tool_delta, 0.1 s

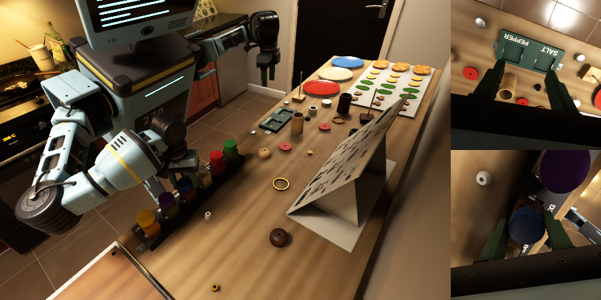R -182 546 508, 0 100 -1, -100 0 -1, 49. L 134 438 963, 1 100 -1, 56 0 83, 58. Base. Camera 1479, -7 64 77, 99 10 0

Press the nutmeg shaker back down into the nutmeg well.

R499501515499500500501 L499500500 B500500500
